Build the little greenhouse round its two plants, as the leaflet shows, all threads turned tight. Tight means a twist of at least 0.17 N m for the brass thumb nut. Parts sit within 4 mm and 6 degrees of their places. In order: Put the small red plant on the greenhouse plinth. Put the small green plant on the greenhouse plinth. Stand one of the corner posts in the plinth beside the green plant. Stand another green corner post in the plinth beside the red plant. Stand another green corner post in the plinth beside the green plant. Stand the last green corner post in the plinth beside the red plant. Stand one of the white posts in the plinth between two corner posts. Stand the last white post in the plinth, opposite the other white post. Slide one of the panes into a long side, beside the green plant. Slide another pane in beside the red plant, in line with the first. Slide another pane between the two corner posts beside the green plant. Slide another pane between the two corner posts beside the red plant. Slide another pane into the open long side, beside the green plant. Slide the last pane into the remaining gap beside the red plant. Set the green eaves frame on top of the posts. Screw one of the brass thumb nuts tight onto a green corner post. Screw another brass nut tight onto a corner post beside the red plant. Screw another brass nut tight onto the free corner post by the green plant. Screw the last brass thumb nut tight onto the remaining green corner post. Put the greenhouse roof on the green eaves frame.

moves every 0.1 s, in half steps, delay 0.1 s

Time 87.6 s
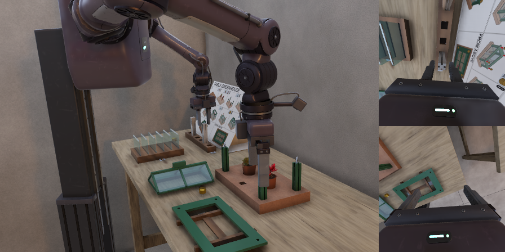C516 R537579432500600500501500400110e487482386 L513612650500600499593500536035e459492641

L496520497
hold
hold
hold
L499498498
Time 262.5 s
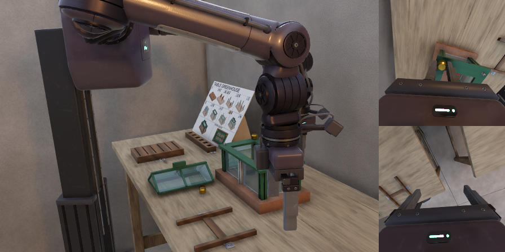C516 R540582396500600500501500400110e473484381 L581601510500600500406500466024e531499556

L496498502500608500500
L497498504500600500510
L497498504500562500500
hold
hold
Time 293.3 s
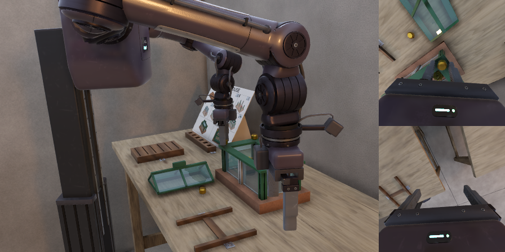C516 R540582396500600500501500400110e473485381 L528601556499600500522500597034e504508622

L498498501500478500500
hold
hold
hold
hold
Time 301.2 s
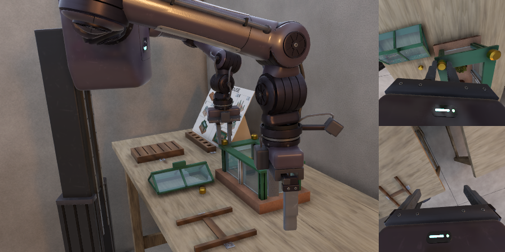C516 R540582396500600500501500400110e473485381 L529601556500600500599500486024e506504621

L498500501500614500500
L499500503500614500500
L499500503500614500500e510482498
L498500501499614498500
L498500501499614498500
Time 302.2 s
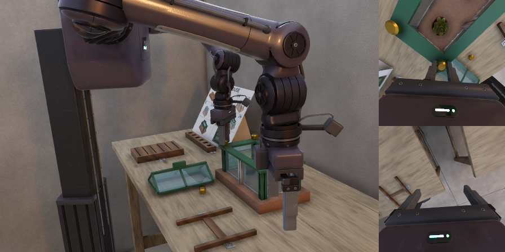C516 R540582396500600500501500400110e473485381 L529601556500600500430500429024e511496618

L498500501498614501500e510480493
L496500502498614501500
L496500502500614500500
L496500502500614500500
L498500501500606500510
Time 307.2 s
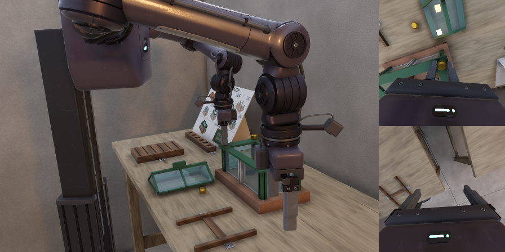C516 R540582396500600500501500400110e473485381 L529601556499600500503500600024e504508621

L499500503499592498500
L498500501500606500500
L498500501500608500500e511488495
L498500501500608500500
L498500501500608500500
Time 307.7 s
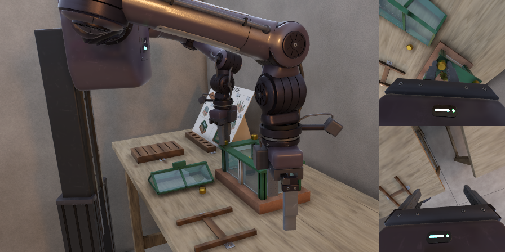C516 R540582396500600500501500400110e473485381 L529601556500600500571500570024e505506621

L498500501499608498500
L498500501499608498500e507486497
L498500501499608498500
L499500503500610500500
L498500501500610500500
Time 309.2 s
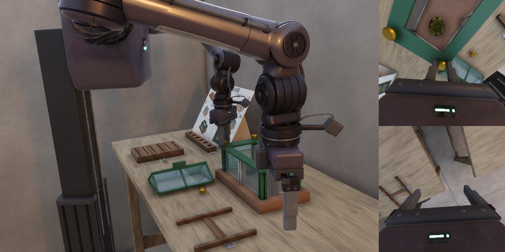C516 R540582396500600500501500400110e473485381 L529602556500600500423500436024e511495618

L498498501498602501510
L496498502498564501504
hold
hold
L497498504500502500500
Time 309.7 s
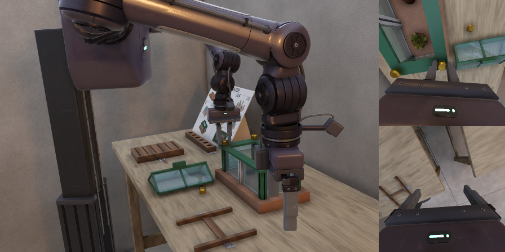C516 R540582396500600500501500400110e473485381 L529602556499600500401499490029e512494618

hold
L498500501500500500471
hold
hold
hold
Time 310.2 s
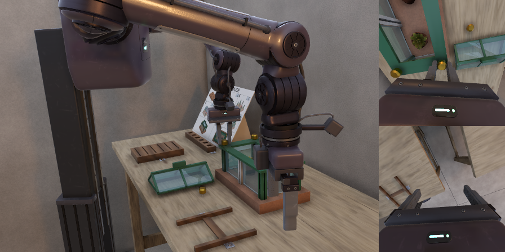C516 R540582396500600500501500400110e473485381 L529601556499600500400499490024e512494618

L498500501500506500500
L498500501500538500500
L498500501499574498500
L498500501499590498500e510482493
L497500504500586500500
L499500503501554502500
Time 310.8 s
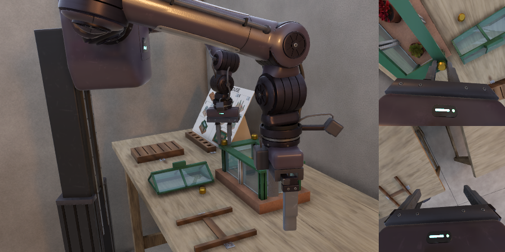C516 R540582396500600500501500400110e473485381 L528602556500600500410500543024e513491616

hold
L499500503500504500500
hold
hold
L499500503499500498510
hold
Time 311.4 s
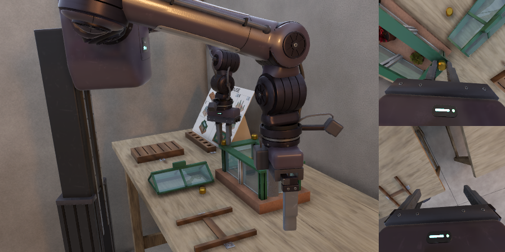C516 R540582396500600500501500400110e473485381 L528602556499600500417500556024e513490616

hold
hold
hold
hold
hold
hold
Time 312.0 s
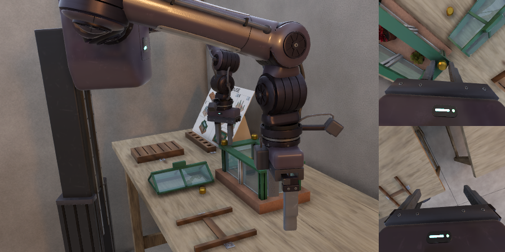C516 R540582396500600500501500400110e473485381 L529602556500600500417500556034e513490616

L498478501500496500500
L497456499500488500500
L495452494500466500500
L492458488500444500508
L491464486500434500500
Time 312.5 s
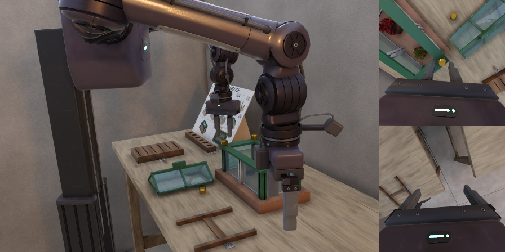C516 R540582396500600500501500400110e473485381 L528593555500600500408500540034e512488618

L489472485500430500500e506492493
L485480483500428500500
L482484480500430500500
L475492479500430500500
L464504475500430500500
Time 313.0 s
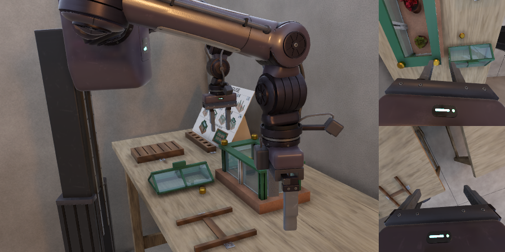C516 R540582396500600500501500400110e473485381 L524587549500600500406500467042e514488616

L452524469500432500500
L446544466500432500500
L448560465500430500500
L458568467500430500500e523554456
L467568471500430500500
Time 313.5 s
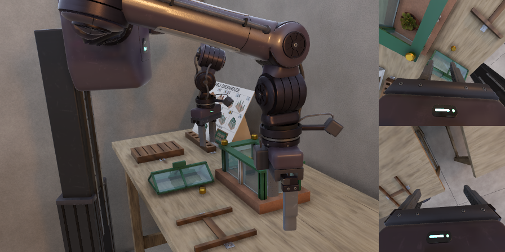C516 R540582396500600500501500400110e473485381 L511600539500600500446500416042e520500606

L475564474499430498500
L480562476499432498500
L485560478500432500500
L488558479498432501500
L491554482499436498500
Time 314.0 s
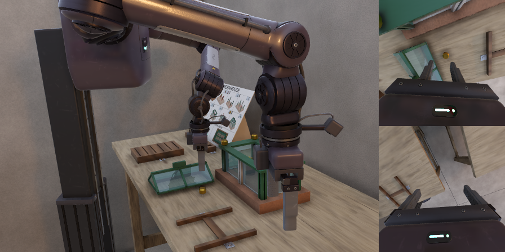C516 R540582396500600500501500400110e473485381 L506618532499600500509500400042e520516598

L494544487499450498500
L496530491499466498500
L498514496500482500500
L497504499
hold
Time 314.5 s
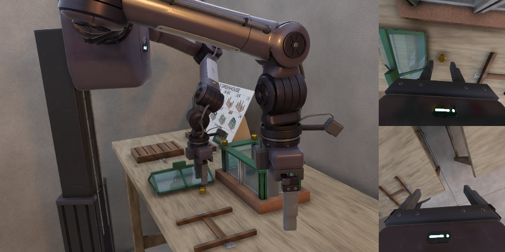C516 R540582396500600500501500400110e473485381 L506625530500600501537501407042e518523596

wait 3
L499498503
hold
L499498503
hold
hold
L499518503499500498500
L499538503
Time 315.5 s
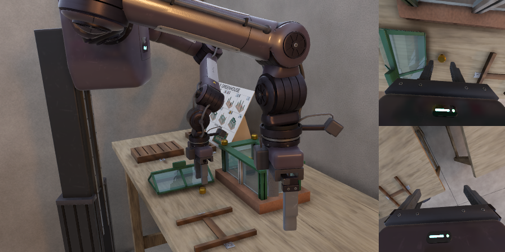C516 R540582396500600500501500400110e473485381 L506627530500600500537500407042e517523596

L497544504e498514490
L499540503
L499524503
L496508502
hold
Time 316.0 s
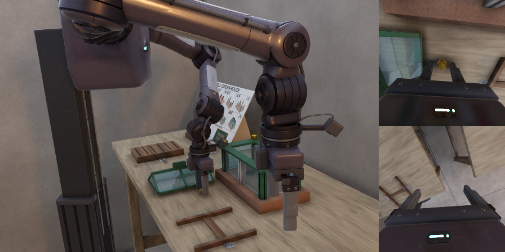C516 R540582396500600500501500400110e473485381 L506635530500600500537500407042e517526594

L499498503498500501460
L499498503498500501460
L499500503499500498460
hold
L498498501500500500463
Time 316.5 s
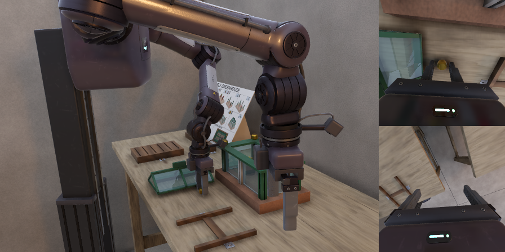C516 R540582396500600500501500400110e473485381 L506635530501600499537499407024e516526595

L498498501
hold
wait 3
L500478500500494500500
L502456495500484500500
L509434482500464500500
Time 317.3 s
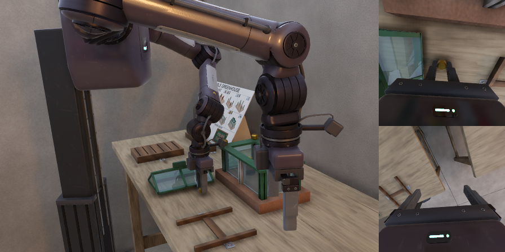C516 R540582396500600500501500400110e473485381 L506633530500600499538499408024e517526595

L516418473500446500500
L520412468500436500500e520478482
L526414466500434500500e536458468
L532420465501432502500e546438456
L537424465501432502500e546424452
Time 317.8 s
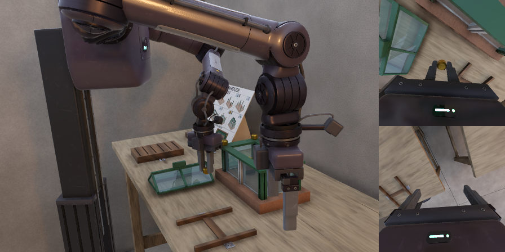C516 R540582396500600500501500400110e473485381 L511612522501600499578499437024e521519592

L545428463500432500500e540418453
L555436463500432500500e531418454
L572450461500430500500e523424456
L585462460500430500500e515444453
L590480462498432501500e510466451
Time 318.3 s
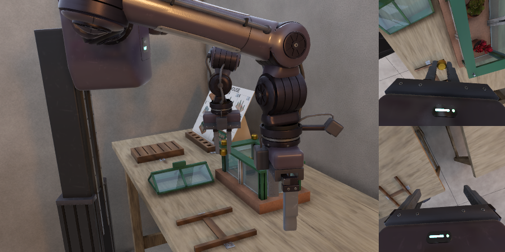C516 R540582396500600500501500400110e473485381 L529593510500600500600500505024e532495577

L589496465497434499500
L573506472499434498500
L552512478500432500500
L533516485500430500500
L519516489499432498500
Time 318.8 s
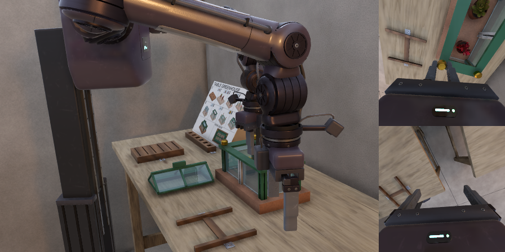C516 R540582396500600500501500400110e473484381 L549593501499600500576500565024e532499567

L508516489499438498500e498522481
L503516492500446500500e498516481
L500508496500468500500e498512486
hold
hold
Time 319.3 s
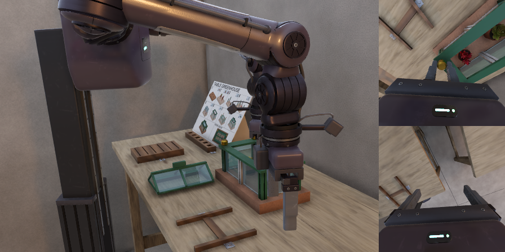C516 R540582396500600500501500400110e473485381 L552597498500600500539500592024e531503565

hold
hold
L497502504
L497508504
L497510504500498500500
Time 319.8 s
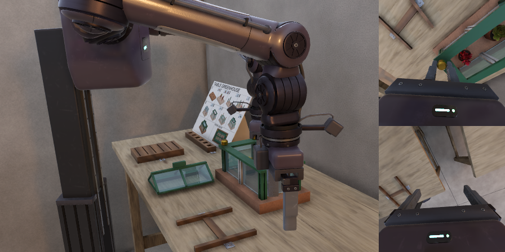C516 R540582396500600500501500400110e473485381 L552598498500600500539500592024e531503565

L499510503
L497510504
L496508502
L496504502
hold
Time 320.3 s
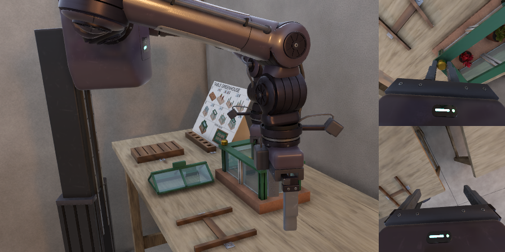C516 R540582396500600500501500400110e473485381 L552601498500600500538500592024e531505564

hold
L497500504500550500500
L497500504500598500500
L498500501500612500500e504468485
L498500501500614500500
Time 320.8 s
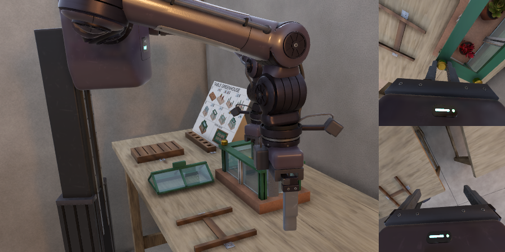C516 R540582396500600500501500400110e473485381 L552601498500600500583500555024e532500563

L499500503500614500500
L497500504500612500500e501464479
L497500504500614500500
L498500501500614500500
L498500501500612500500e499470474
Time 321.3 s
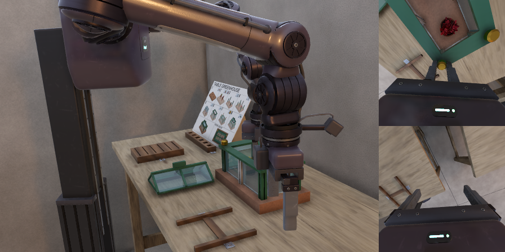C516 R540582396500600500501500400110e473484381 L552601498500600500587500451024e532490558

L498500501500614500500
L499500503500614500500
L499500503499614498500e498492490
Re505498502 L499500503499614498500e500504496
L499500503500614500500e500506496
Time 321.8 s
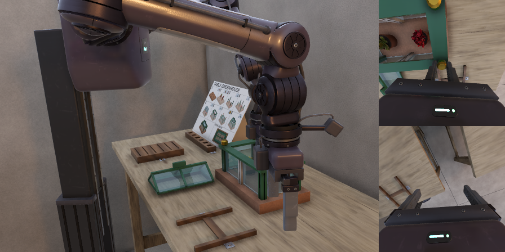C516 R540582396500600500501500400110e473485381 L552601498500600500508500400024e532485555

L498500501500614500500e500506496
L496500502499612498500e499502494
L498500501500612500500e501506497
L498500501500614500500e500506496
L498498501500614500500e501504497
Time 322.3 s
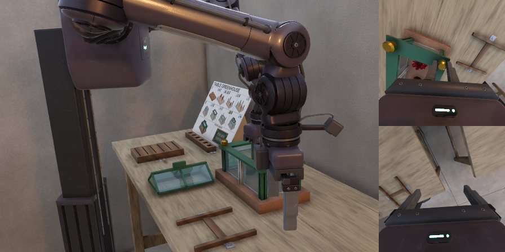C516 R540582396500600500501500400110e473485381 L552601498500600500410500457024e532485555

L498498501500614500500e500502496
L498498501499614498500e498498492
L496498502499614498500e498496492
L498498501500614500500e500502496
L498498501500606500510
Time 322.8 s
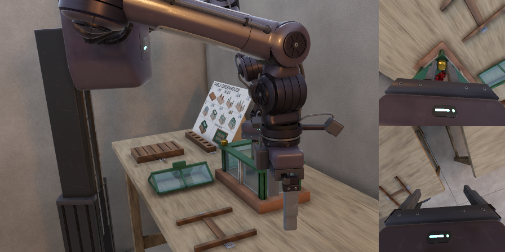C516 R540582396500600500501500400110e473485381 L552601498500600501420499560024e532485554

L499498503498566501500
hold
L497498504499502498500
hold
hold
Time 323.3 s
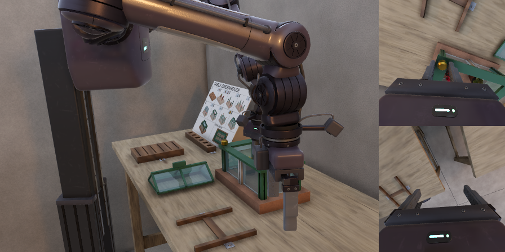C516 R540582396500600500501500400110e473485381 L552601498500600500441500581034e531483553

hold
L496500502500454500500
L498500501500406500500
L499500503500392500500
L497498504500392500500
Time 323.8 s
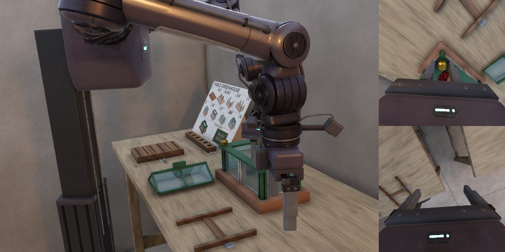C516 R540582396500600500501500400110e473485381 L552601498500600500407500537034e532488557

L497498504500390500500
L497498504500390500500
L497500504500392500500
L498500501500390500500
L496498502500390500500
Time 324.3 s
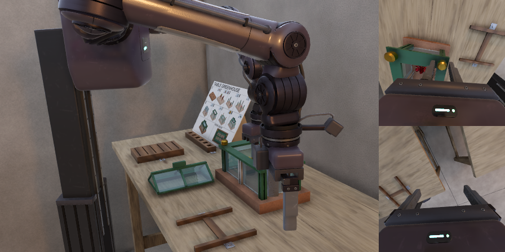C516 R540582396500600500501500400110e473485381 L552601498500600500422500437034e532498562

L497498504500392500500
L499500503500392500500
L498500501500390500500
L497498504500390500500
L497498504502392499500e496512497
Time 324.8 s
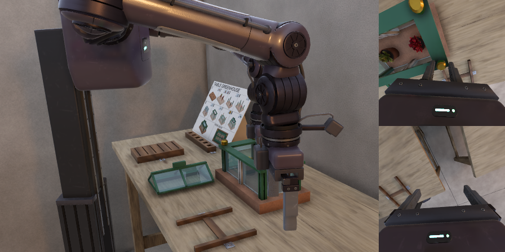C516 R540582396500600500501500400110e473485381 L552601498500600499516500401034e531507565

L496498502502392499500e498502492
L498498501500390500500e500498491
L499500503500390500500e499502494
L499498503500392500500e500498496
L496498502500392500500e500496496
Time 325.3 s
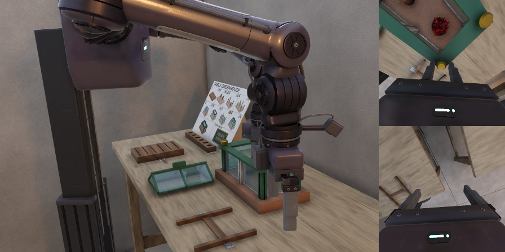C516 R540582396500600500501500400110e473485381 L552601498500600500594500465034e531507565

L497498504500390500500e500498496
L496498502500390500500e500500491
L496498502500390500500e499502494
L496498502500392500500e499502494
L497500504500392500500e501498493
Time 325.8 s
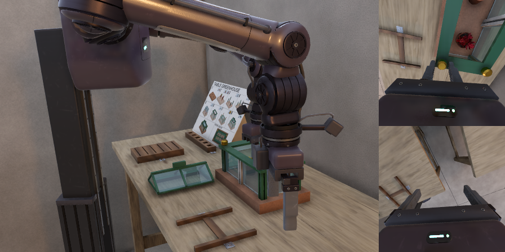C516 R540582396500600500501500400110e473485381 L552601498500600500583500556034e531507565

L499500503500390500500e499502494
L499498503500398500486
L497498504500436500500
hold
hold
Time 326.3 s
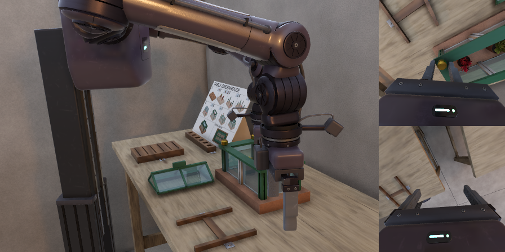C516 R540582396500600500501500400110e473485381 L552601498500600500517500598034e530509565

hold
hold
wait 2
L496498502500546500500
L496498502500592500500e507476486
L498498501500606500500
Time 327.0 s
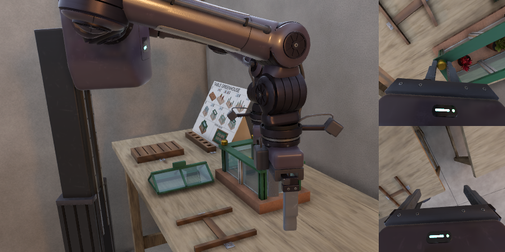C516 R540582396500600500501500400110e473485381 L552601498500600500541500591024e531507564

L498498501500606500500e506470484
L497498504500606500500
L497498504499606498500
L499498503499608498500e504468485
L499498503500608500500
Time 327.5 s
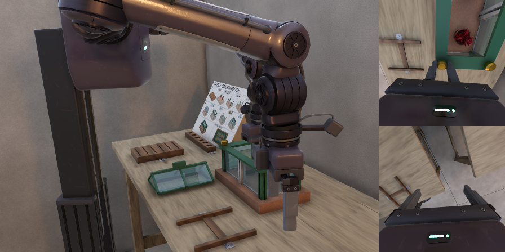C516 R540582396500600500501500400110e473485381 L552601498500600500599500512024e532498562

L499498503500606500500
L498498501500606500500e499466478
L498498501500608500500
L498498501499606498500
L499498503499606498500
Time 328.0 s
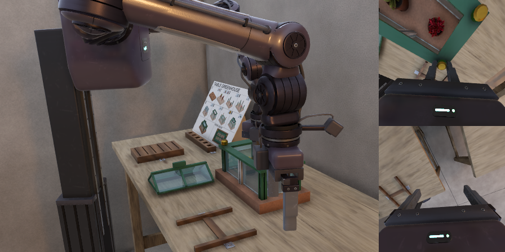C516 R540582396500600500501500400110e473485381 L552601498500600500561500421024e532489557

L499498503500608500500
L499498503500606500500e498488486
L499498503499606498500e498496492
L498498501500608500500e501504497
L498498501500608500500e501506497
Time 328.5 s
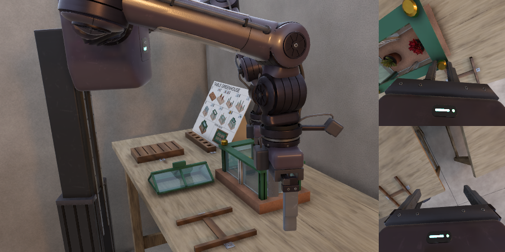C516 R540582396500600500501500400110e473485381 L552601498500600500464500407024e532485555

L496498502498606501500e500504500
Re507496501 L497498504498606501500e499500498
L496498502500608500500e500500496
L498498501499608498500e499502494
L496498502500608500500e500502496
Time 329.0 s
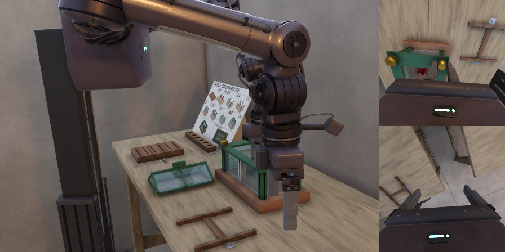C516 R540582396500600500501500400110e473485381 L552601498500600500401500483024e532485555

L497498504500606500500e499502494
L497498504500606500500e499502494
L499498503500600500510e500502496
L498498501500562500500
L496498502500522500500
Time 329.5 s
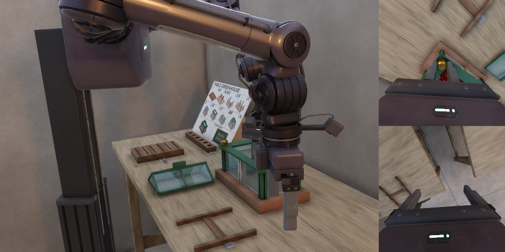C516 R540582396500600500501500400110e473484381 L552601498500600500429500571024e532485554

hold
hold
hold
hold
hold
L499498503500454500500
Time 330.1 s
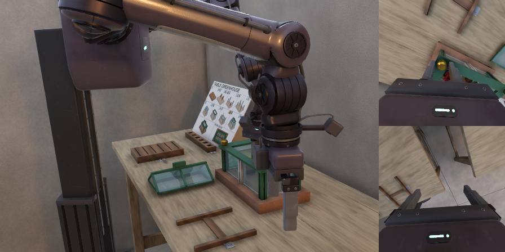C516 R540582396500600500501500400110e473484381 L552601498500600500432499574034e532485554

L499498503499408498500
L497500504499394498500
L497500504500392500500
L497500504500392500500
L496498502500394500500
